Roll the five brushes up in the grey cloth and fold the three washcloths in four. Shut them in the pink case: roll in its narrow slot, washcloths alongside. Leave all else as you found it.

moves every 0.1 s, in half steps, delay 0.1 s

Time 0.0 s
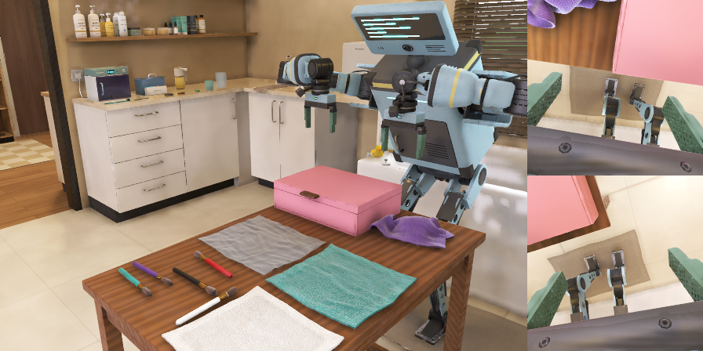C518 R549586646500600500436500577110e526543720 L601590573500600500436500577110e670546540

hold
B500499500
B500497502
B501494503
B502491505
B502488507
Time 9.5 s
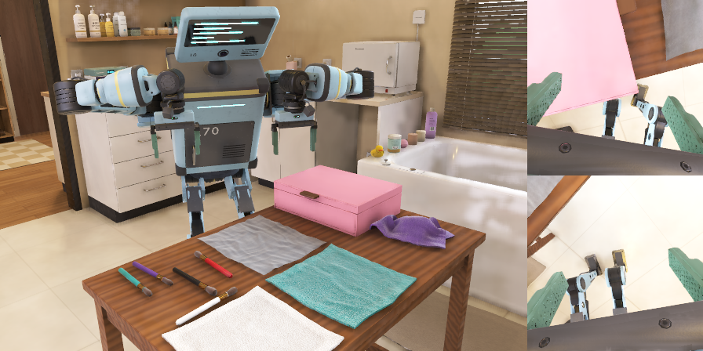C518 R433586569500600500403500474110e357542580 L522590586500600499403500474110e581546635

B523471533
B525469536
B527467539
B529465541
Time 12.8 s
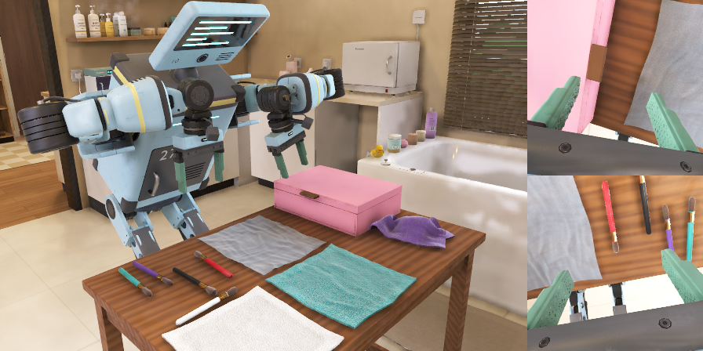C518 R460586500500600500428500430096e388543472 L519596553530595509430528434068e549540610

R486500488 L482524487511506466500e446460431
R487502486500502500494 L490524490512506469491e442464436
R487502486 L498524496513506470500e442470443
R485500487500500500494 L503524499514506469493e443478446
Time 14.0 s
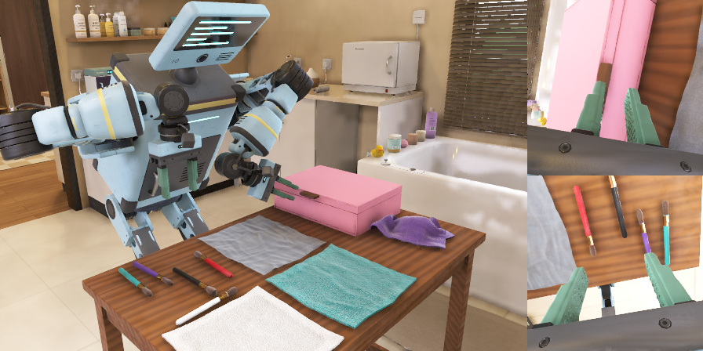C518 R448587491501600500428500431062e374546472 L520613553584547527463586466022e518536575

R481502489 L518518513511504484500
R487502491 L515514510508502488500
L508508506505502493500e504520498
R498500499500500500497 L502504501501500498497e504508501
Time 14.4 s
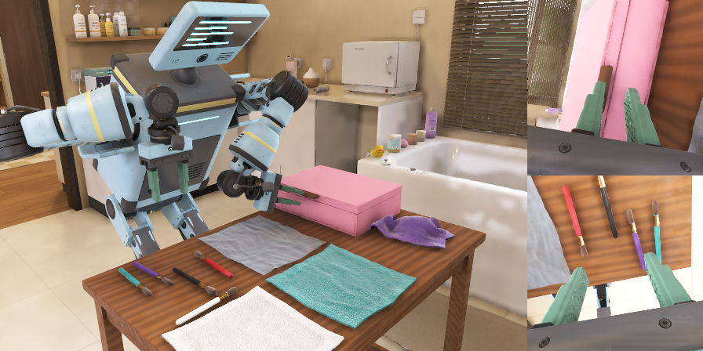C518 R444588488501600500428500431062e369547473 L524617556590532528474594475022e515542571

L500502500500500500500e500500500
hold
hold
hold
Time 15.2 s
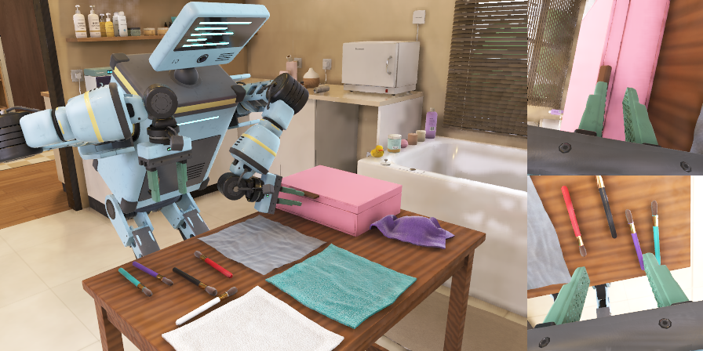C518 R443588488501600500428500431059e369548473 L524618556591531528475594476019e515543571

L519500518
R500500500 L524500521
L522500520
L521502522
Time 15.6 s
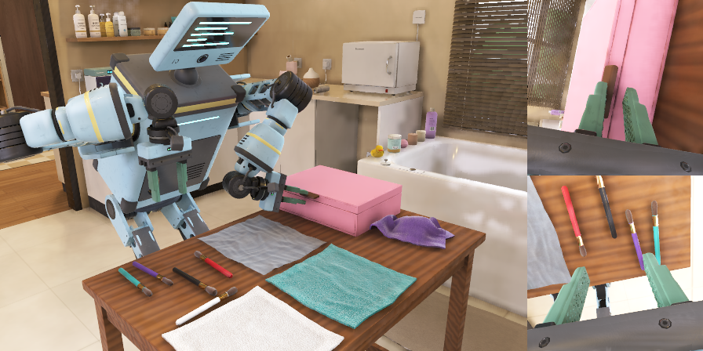C518 R443588488501600500428500431059e369548473 L528618560591531528475594476019e518542573

L520502521
L513500514
hold
hold
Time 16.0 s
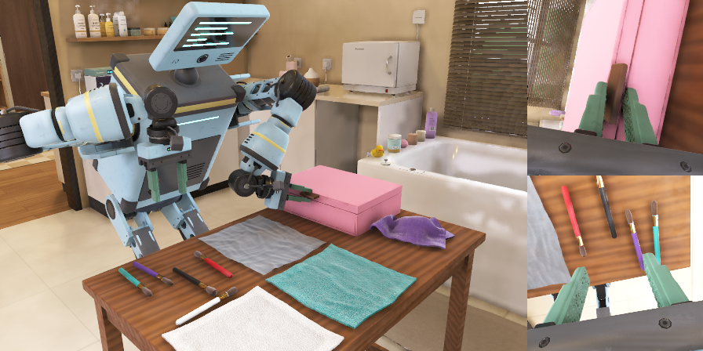C518 R443588488501600500428500431059e369548473 L532618563591531528476594476019e521541575

hold
L500498500
L500494500499500502500
L500490500498500503500
L500490500498500503500
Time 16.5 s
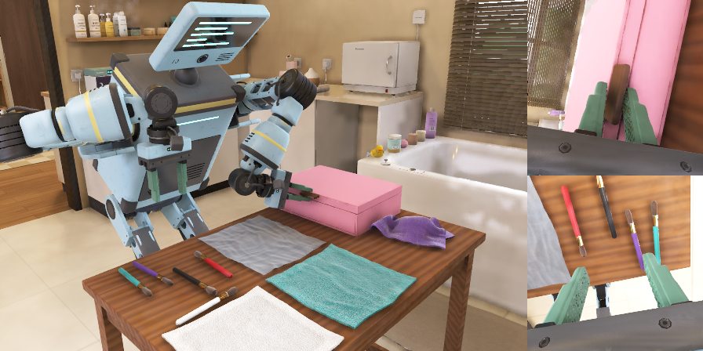C518 R443588488501600500428500431059e369548473 L532617563591532528475594476019e522541576

L502488501498500503500
L502488501
L502488501499500502500
L502488501498500503500
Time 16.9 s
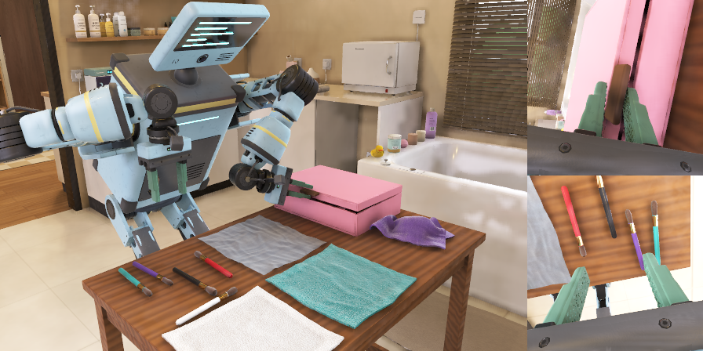C518 R443588488501600500428500431059e369548473 L532615563590534528473593474020e523538577

L502488501
L502488501497500501500
L502488501497500501500
L502488501498500503500
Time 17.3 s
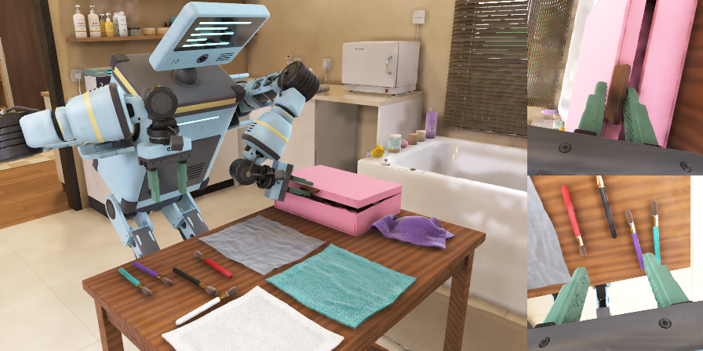C518 R443588488501600500428500431059e369548473 L532612563589536527471592472020e524536579

L502490501498500503500
L502490501
L502488501497500501500
L502488501498500503500
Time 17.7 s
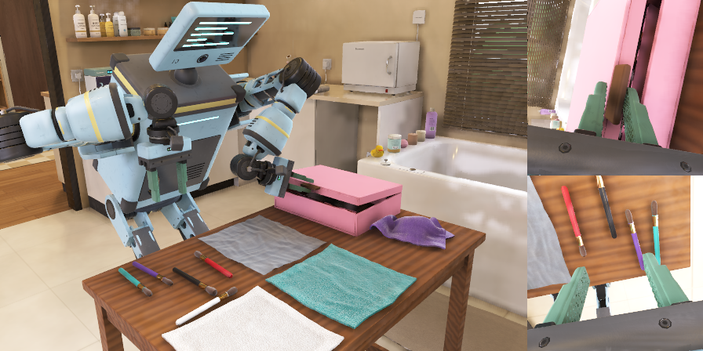C518 R443588488501600500428500431059e369548473 L532610564589538526470591471020e525533581

L502490501498500503500
L502492501
hold
L502498501
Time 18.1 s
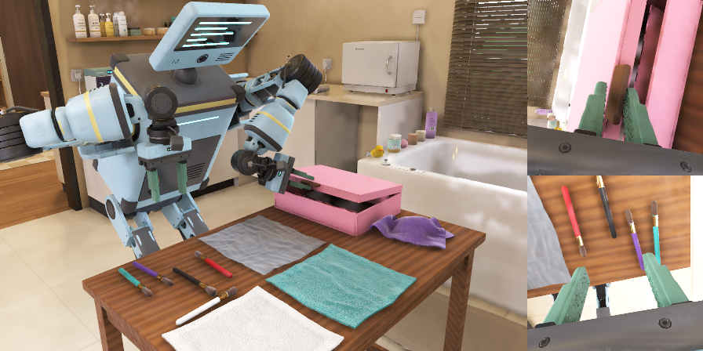C518 R443588488501600500428500431059e369548473 L532608564588540526468590470020e526531583

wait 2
L503486502497500505500
L507470505493500507500
L510456510490500510500e518450544
L514448515489500512500
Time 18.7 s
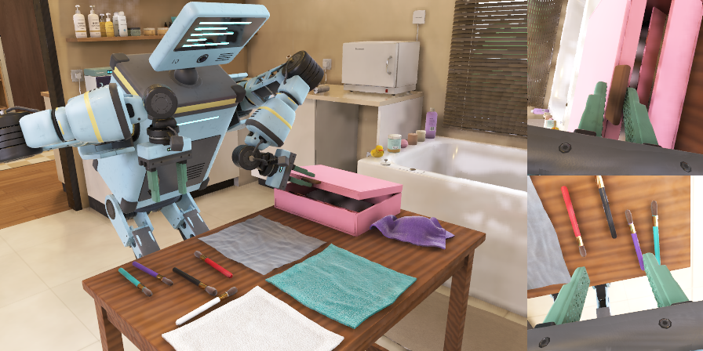C518 R443588488501600500428500431059e369548473 L533605564587543524466588467020e528528586

L517444517486500513500
L521446519485498514500
L522446520487500515500
L523448523488500514500
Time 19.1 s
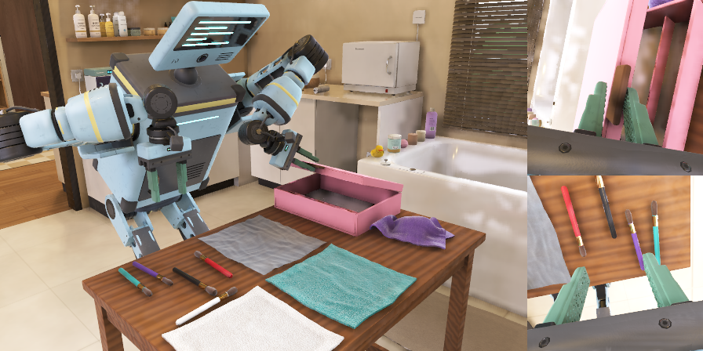C518 R443588488501600500428500431059e368547473 L536594567582554520457581459020e534517600

L525450524486500513500
L526452525485500514500e538496597
L529452528488500514500e543514600
L533454530488500514500e542530597
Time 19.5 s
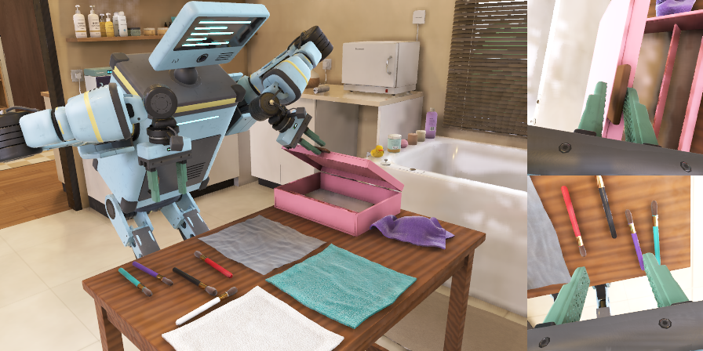C518 R443588488501600500428500431059e368547473 L541583572576564514449571451020e541512620

L533458530488500514500
L534462531486500513500e522526591
L534464531486500513500e521536590
L538464533485498514500e520548587
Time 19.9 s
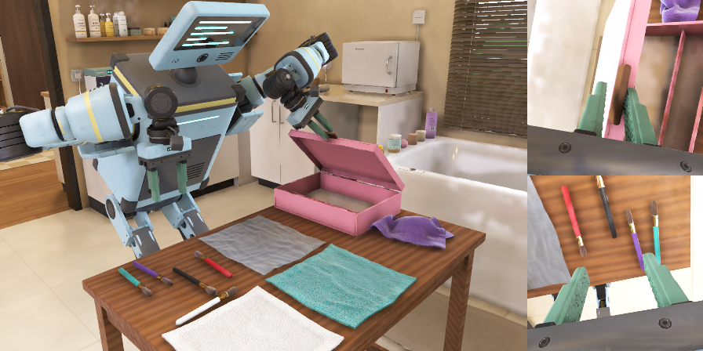C518 R443588488501600500428500431059e368547473 L548574579569572507442560445020e548517641

L538468536487498515500e514546582
L540470537488500514500e508548576
L540474537486500513500e503548570
L541476538486500513500e499548565
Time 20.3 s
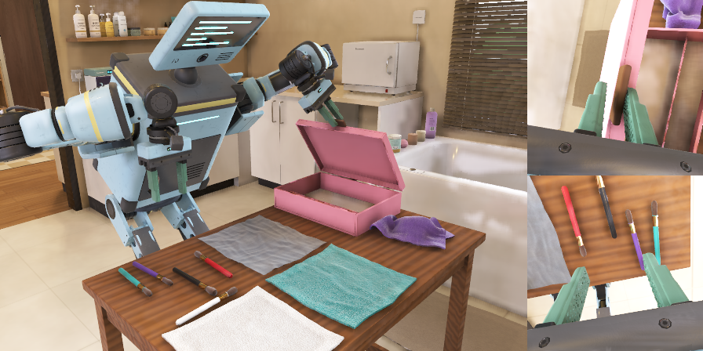C518 R443588488501600500428500431059e368547473 L556566587560580500436548439020e551527659

L543480540486500513500e497550561
L543482540486500513500
L543486540488500514500
L543490540488500514500e489540548
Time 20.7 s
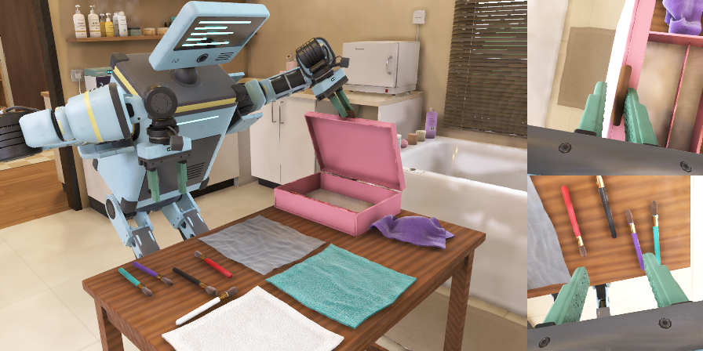C518 R443588488501600500428500431059e368547473 L565562595552585491432534435019e550538673

L540492537488500511500e488536543
L535496534490500510500e485522539
L526496525492500509500e489516526
L519498518494498505500
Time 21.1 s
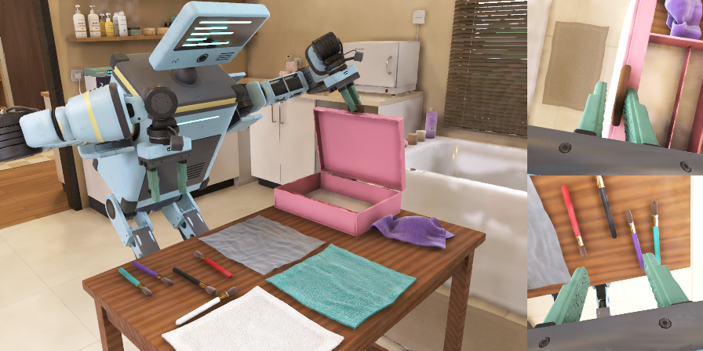C518 R444588488501600500428500431059e368547473 L574560603544588483429522433019e547544682

L510500510
L505500503500500500500
hold
hold
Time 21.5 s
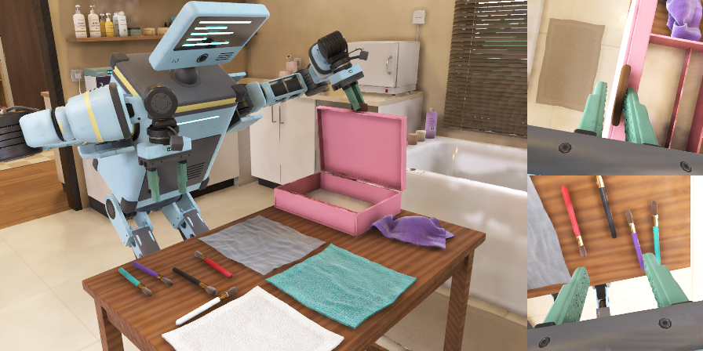C518 R443588488501600500428500431059e369547473 L576560606541589481429518432019e546546684

hold
L503500502499500502500
L507500505498500503500
L507500507496500502500
L509500508496500502500
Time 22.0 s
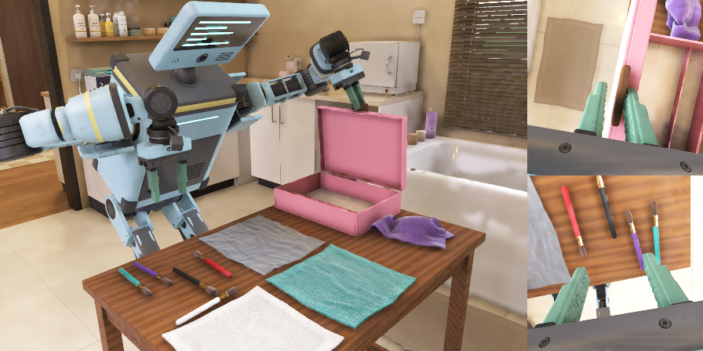C518 R443588488501600500428500431059e369547473 L577560606540590480429516432019e546546685

L509500508498500503500
L509500508498500503500
L507500507498500503500
L507500507498500503500
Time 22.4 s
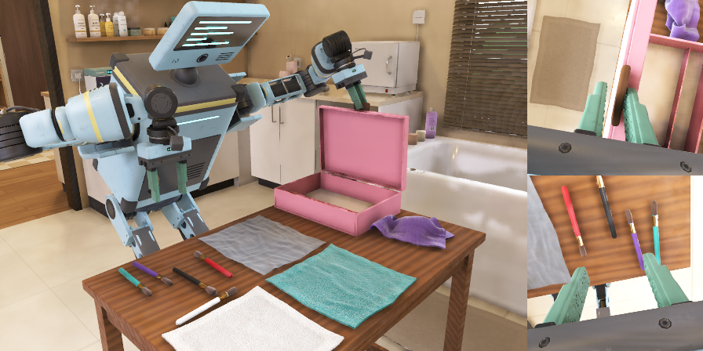C518 R443588488501600500428500431059e369547473 L579560608538590478428513431019e545548687

L507500507498500503500
L509500508496500502500
L509500508496500502500
L507500507498500503500
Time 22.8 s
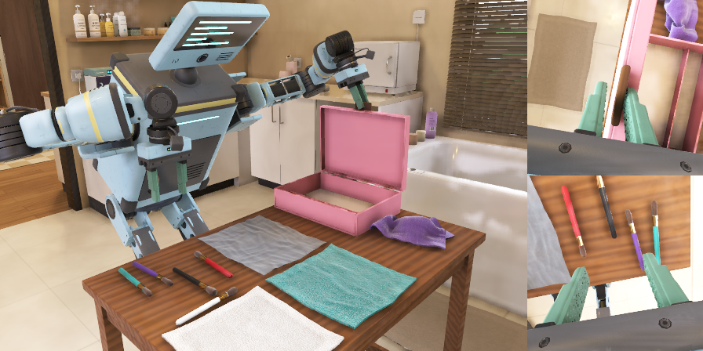C518 R443588488501600500428500431059e369547473 L580560610536590476428510431019e544548688

L507502507498500503500
L507502507498500503500
L509502508497500505500
L510502507495500504500
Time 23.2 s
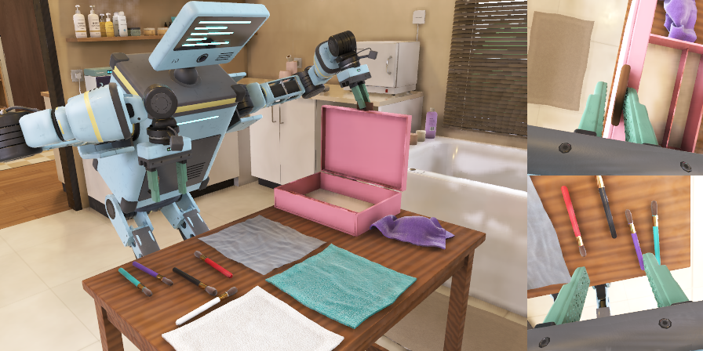C518 R443588488501600500428500431059e369547473 L582560611533591474428507431019e543549689

L510502507496498502500
L507500507498498503500
L507500507498500503500
L507502507496500502500
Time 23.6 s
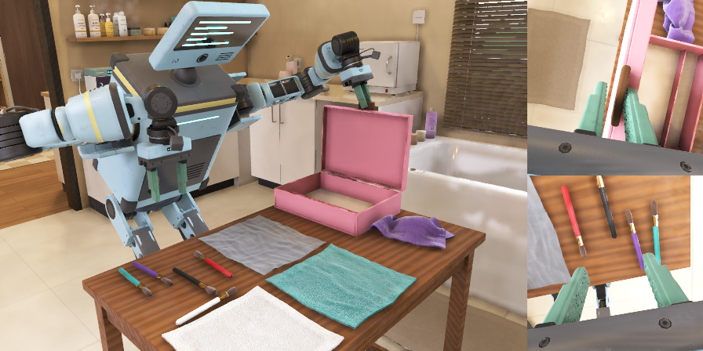C518 R443588488501600500428500431059e369547473 L584560613531591471428503431019e543550690

L509502508496500502500
L509502508498500503500
L507502507497500505500
L507502507
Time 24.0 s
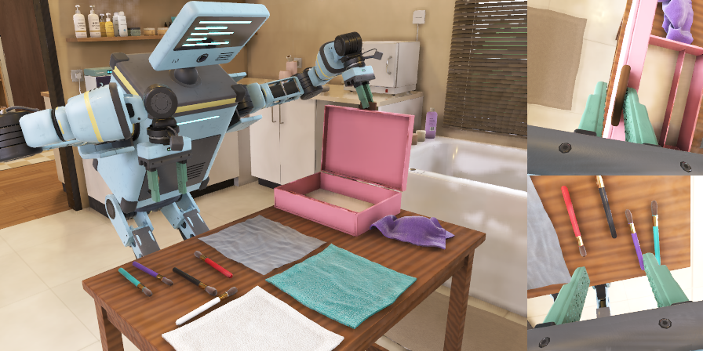C518 R443588488501600500428500431059e369547473 L585561614529591469428499431019e542551691

L507502507498500503500
L500500500500500500500
hold
hold
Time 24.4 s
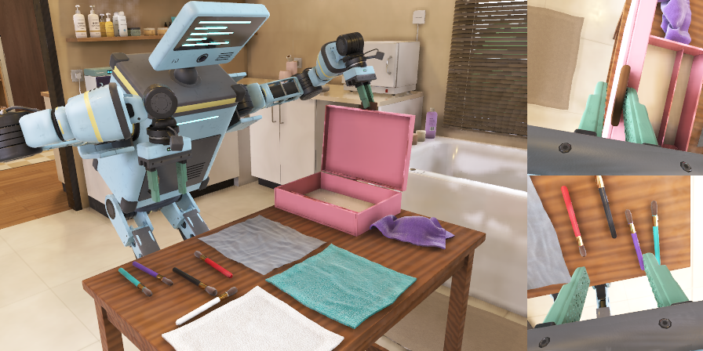C518 R443588488501600500428500431059e368547473 L586561615528591468428498431019e542551692

hold
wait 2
R502502501500500500497 L499498502500500500503
R514516505 L495484507
R526534511500502500495 L490470510
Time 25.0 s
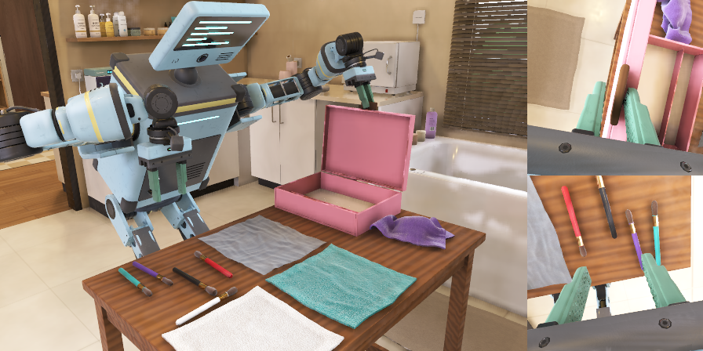C518 R444588488501600500428500431056e369547473 L585560615528591468428498431022e542551692

R539548517500504500500 L488458514
R547558520500506500497 L485454514502500501505
R545560519 L481460506507500507500
R539556517500504500497 L475472495514500512500
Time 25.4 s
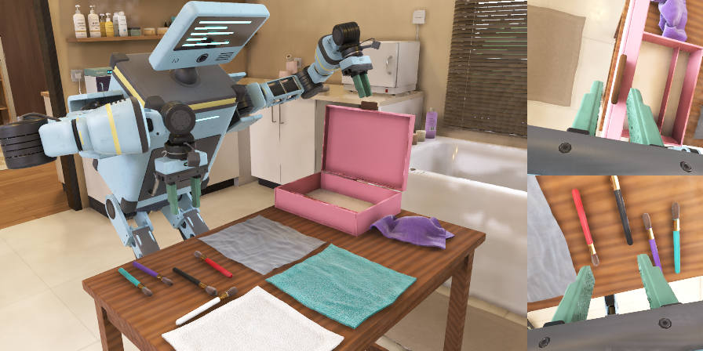C518 R454601492500600500426500433048e379552471 L582551618526592470428498431027e543548690

R535554517 L457480475520500516500
R530552516500502500500e533512498 L440482456522500518505
R529548515498502499500e532514500 L424484440522502520500e520448439
R525546513498504499495e529518501 L416488435522500520500e510432439
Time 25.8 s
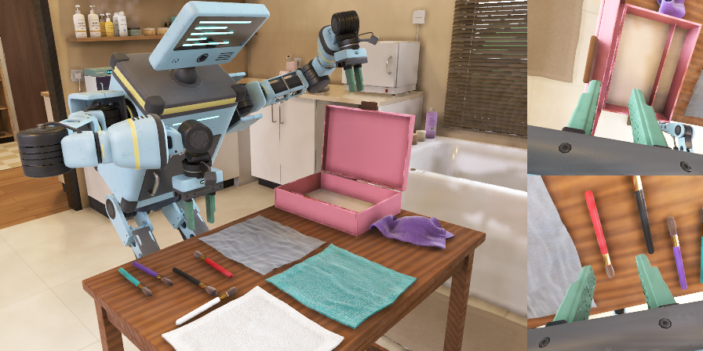C518 R460611496500600500425500434045e385555471 L572547611515597482428499431032e547543681

R519544511 L417490438524500519500e503428439
R514540507501502498500 L420494440522500518504e500434437
R508536506 L428500445514500515500e504460442
R503534502 L434506452e509486452
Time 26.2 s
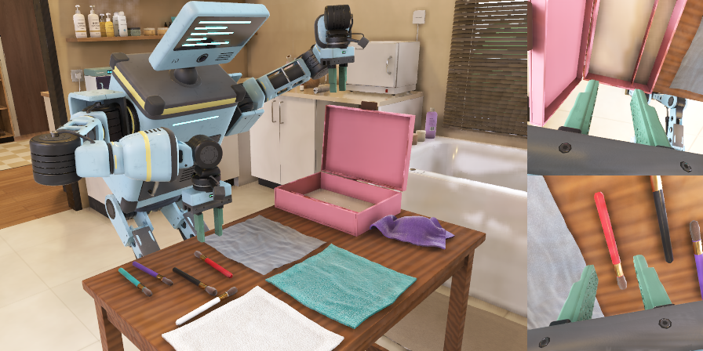C518 R464620498501600500423501436040e391559471 L555545598502600499428501431036e548528668

R502532501 L436518458501500503500
R502532501500500500497 L437528461502500501505
R502530501 L437536461
R502528501 L436544463
